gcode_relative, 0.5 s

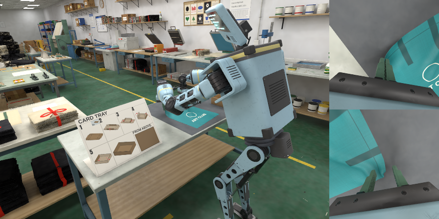R 636 -85 838, -1 1 -100, 99 -13 -1, 46. L 605 156 855, 6 -12 -99, -66 -75 5, 2. Base. Camera -525 1073 1474, 71 -58 -40, -64 -76 -5

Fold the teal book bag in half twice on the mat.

T1 G91 G1 X1.3 Y2.8 Z-25.2 A-0.3 B0.0 C4.8 S45.9
T2 G91 G1 X0.0 Y0.0 Z0.0 A0.0 B0.0 C0.0 S3.1
